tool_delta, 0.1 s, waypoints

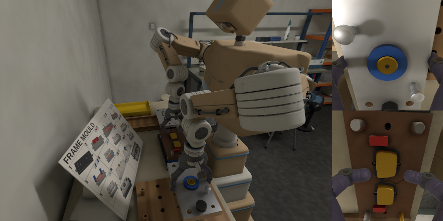R 39 521 738, 0 100 1, 98 0 21, 44, tips 0 -31 130, 0 30 131. L 84 511 421, 0 100 0, -98 0 -21, 113, tips 0 65 147, 0 -65 147. Base. Camera 605, 0 47 88, 100 0 0

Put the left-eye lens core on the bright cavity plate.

R499499500500499500501t500500500i500500500 L501500496500500499485t500450497i500575484 B500500500
